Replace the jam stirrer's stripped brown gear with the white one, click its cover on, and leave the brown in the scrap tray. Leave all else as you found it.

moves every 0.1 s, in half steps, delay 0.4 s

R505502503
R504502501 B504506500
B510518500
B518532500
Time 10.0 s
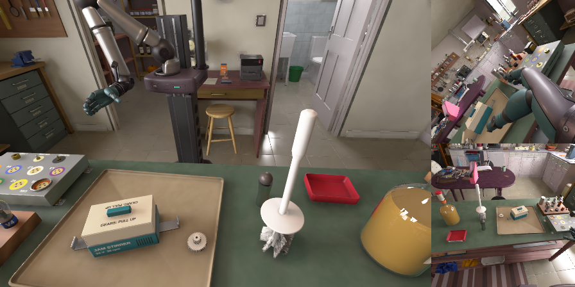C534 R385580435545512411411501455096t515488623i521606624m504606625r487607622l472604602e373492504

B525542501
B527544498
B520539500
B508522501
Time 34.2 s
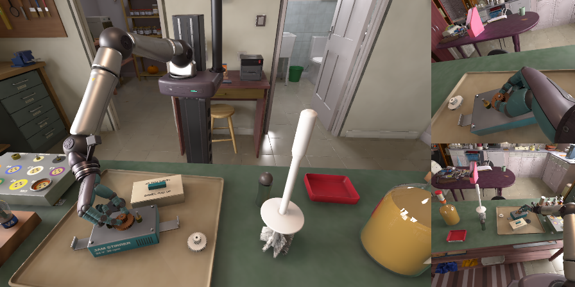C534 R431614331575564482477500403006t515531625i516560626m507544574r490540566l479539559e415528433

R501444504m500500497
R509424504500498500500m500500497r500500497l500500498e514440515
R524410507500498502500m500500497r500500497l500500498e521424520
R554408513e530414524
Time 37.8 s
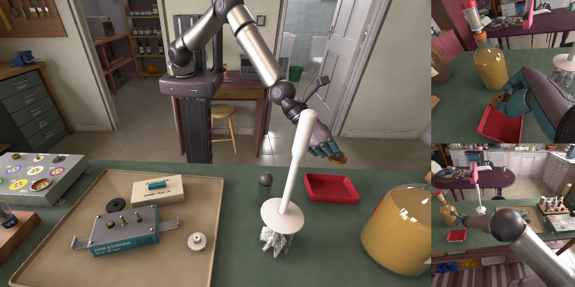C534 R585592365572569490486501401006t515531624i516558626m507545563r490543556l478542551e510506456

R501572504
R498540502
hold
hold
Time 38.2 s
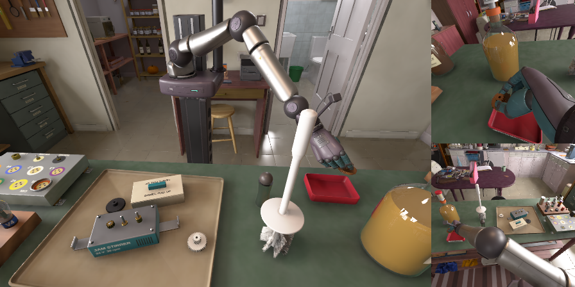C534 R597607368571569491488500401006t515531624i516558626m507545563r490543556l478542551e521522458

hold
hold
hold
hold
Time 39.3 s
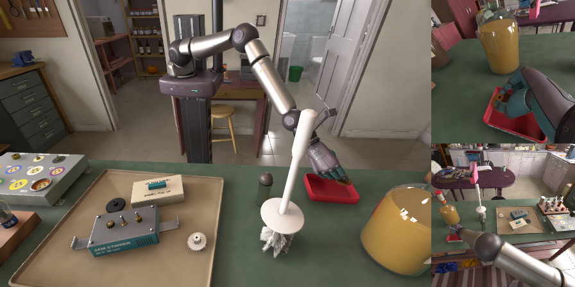C534 R597617368572569491488500401006t515531624i516558626m507545563r490543556l478542551e523529457

R502532500
R500552500
R500556500
R498552502
R499538504
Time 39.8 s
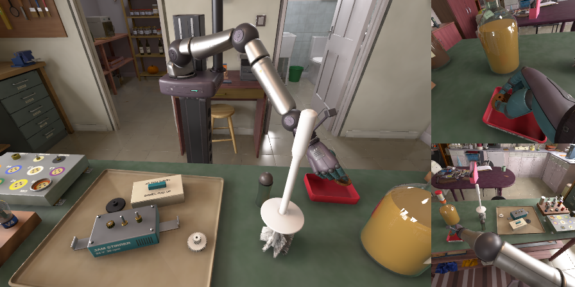C534 R597618368572569491488500401006t515531624i516558626m507545563r490543556l478542551e523529457

hold
R498508502
Rt502513497
hold
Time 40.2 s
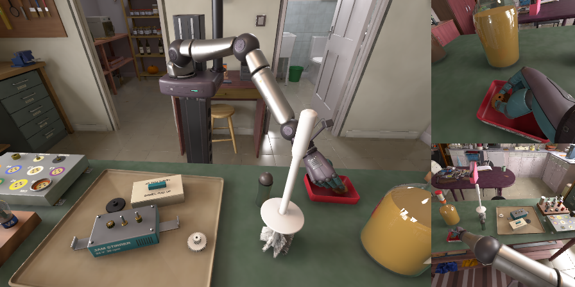C534 R597627367572569491488500401006t515531624i516558626m507545563r490543556l478542551e524537456

hold
Rt501507498i501494498
R498498502t499500500i500499500
Rt500498500i500502500
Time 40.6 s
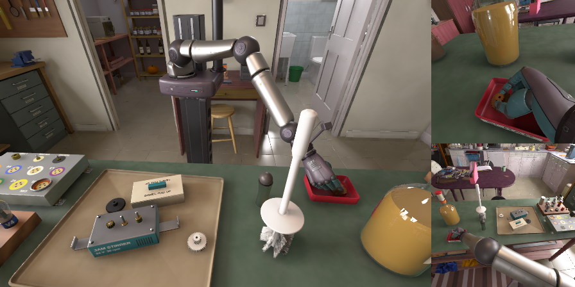C534 R597629368572569491488500401006t515531624i516558626m507545563r490543556l478542551e524539456

R498496502t500496500i500504500
R498488502t500490499i499513499m500500502r500499502l500499501
R498474502t500489499i499513499m500497504r500498505l500498505
R498454502t500495500i500509500m499500505r500499504l500499504
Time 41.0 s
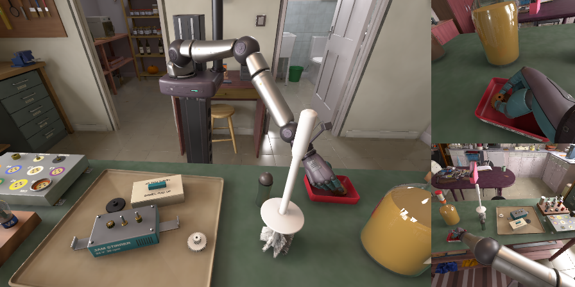C534 R597629368572569491488500401007t515530625i516559626m507545563r490543556l478542551e524539456

R496434501i500503500m499500506r500497504l501498504
R487408499500508500500m500500506r500498504l501499504
R474388495500514500500m500500505l501499504
R461376490498520498500m500499504l500501503
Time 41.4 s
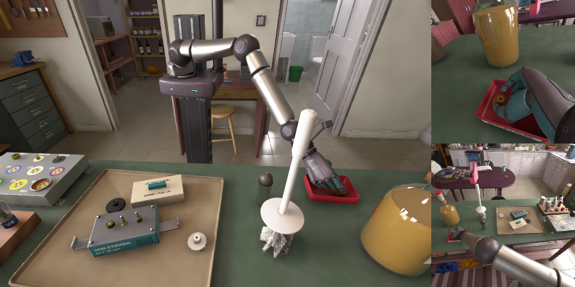C534 R597626368572569491488500401022t515520624i515571625m507543565r490542559l478540553e524538457

R447376485498522498500m500500502r500500502l500500501
R438378481498524500500m500500502l500500501
R434380480500524500500
R432380480500522500500r500501501
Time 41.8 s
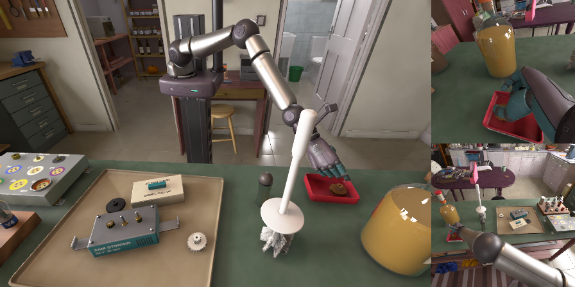C534 R595610367571569488483500401022t515521624i515573625m506544572r490540564l479539558e523526459

R430382481500522498500
R430382481498522498500e473432535
R430382481498524498500e473440535
R430382479498524500500e472444533
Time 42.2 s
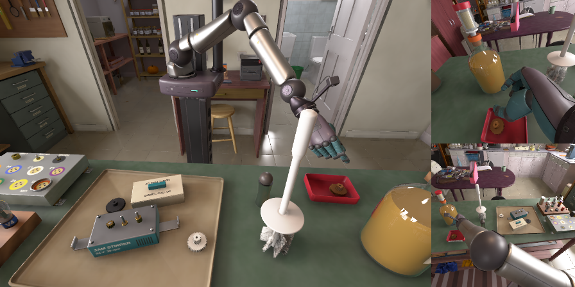C534 R584589363569569477469499405022t515521624i515573625m506543574r490540565l478539559e522512468

R432382478500524500500e474450530
R432382480500522500500
R432382480500522500500
R432382480498522498500
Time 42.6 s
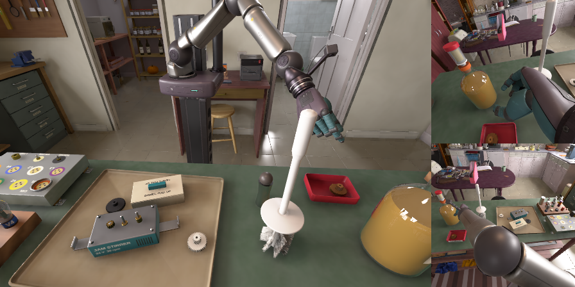C534 R572568359566568468457499410022t515521624i515573625m506543574r490540566l478539560e518500474

R432382480498522498500
R430386479498522498500
R423390476500524500500
R410406471500524500500
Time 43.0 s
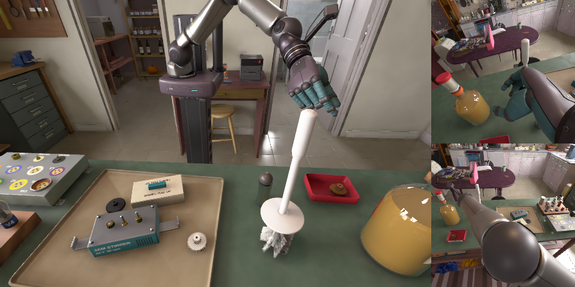C534 R560548354561568459445499416022t515521624i515573625m506543574r490540566l478539560e513491479

R397424468500524500500
R383454463498522498500
R376478460498522498500
R372494457498522498500
